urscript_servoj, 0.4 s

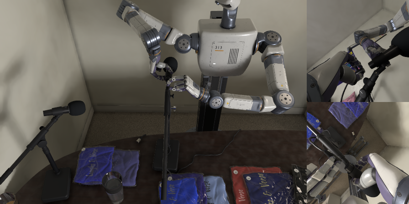R joints 25 121 -8 129 136 -89 115, 289 -308 432, -13 73 -67, -3 -68 -73, 30, tips 15 23 124, 24 68 125, 6 68 125, -10 43 56, -22 42 51. L joints 64 5 -82 97 48 17 17, 374 -295 435, -6 -98 -21, 2 21 -98, 12, tips 15 -30 124, 25 -57 125, 6 -57 125, -10 -43 56, -22 -42 51. Torso joints 732. Camera 1324 -284 1189, -74 -7 -67, -6 100 -4
servoj([0.4382, 2.1051, -0.1405, 2.2477, 2.3730, -1.5543, 2.0042]) # right
rq_move(174) # right
set_thumb([0.015, 0.023, 0.124]) # right
set_index([0.024, 0.068, 0.125]) # right
set_middle([0.006, 0.068, 0.125]) # right
set_ring([-0.010, 0.043, 0.056]) # right
set_little([-0.022, 0.042, 0.051]) # right
servoj([1.1135, 0.0831, -1.4238, 1.6971, 0.8462, 0.2994, 0.2946]) # left
rq_move(224) # left
set_thumb([0.015, -0.030, 0.124]) # left
set_index([0.025, -0.057, 0.125]) # left
set_middle([0.006, -0.057, 0.125]) # left
set_ring([-0.010, -0.043, 0.056]) # left
set_little([-0.022, -0.042, 0.051]) # left
set_torso([0.732])

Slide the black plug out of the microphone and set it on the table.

servoj([0.4649, 2.1069, -0.1586, 2.1859, 2.3767, -1.6115, 1.9531]) # right
rq_move(134) # right
set_thumb([0.015, 0.014, 0.125]) # right
set_index([0.024, 0.078, 0.126]) # right
set_middle([0.006, 0.078, 0.125]) # right
set_ring([-0.010, 0.042, 0.058]) # right
set_little([-0.022, 0.041, 0.052]) # right
servoj([1.2166, 0.3608, -1.4625, 1.8981, 0.8507, 0.3078, 0.4162]) # left
rq_move(255) # left
set_thumb([0.019, -0.053, 0.117]) # left
set_index([0.021, -0.043, 0.120]) # left
set_middle([0.006, -0.050, 0.122]) # left
set_ring([-0.010, -0.044, 0.055]) # left
